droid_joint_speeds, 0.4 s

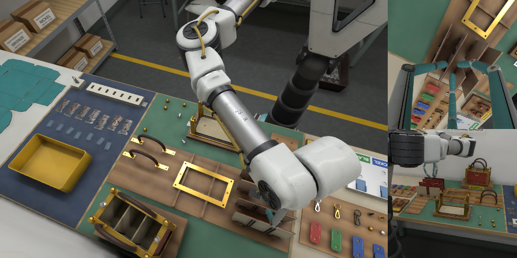R joints 81 17 -81 73 -101 93 47, 577 22 134, -1 0 -100, -99 -14 1, 25, tips 0 -19 200, 16 10 200, -16 10 200. Torso joints 392. Base. Camera 773 -84 740, -44 -28 -86, -49 87 -4

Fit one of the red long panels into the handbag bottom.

[-0.11, -0.02, -0.06, -0.03, -0.09, -0.13, -0.02, 0.85, 0.000, 0.000, 0.000, 0.000, 0.000, 0.000, 0.000, 0.000, 0.000, 0.000, 0.000, 0.000, 0.000]
